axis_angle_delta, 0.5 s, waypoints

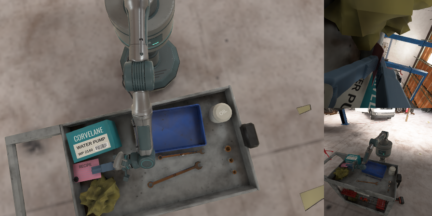R 738 -390 982, 0 -99 -13, -7 -13 99, 2. Camera 648 -55 1953, -11 3 -99, 24 97 0

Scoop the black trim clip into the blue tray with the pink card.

position: 0.4 0.4 2.9; rotation: -0.99 0.12 -0.03 9.1; gripper: 0.0
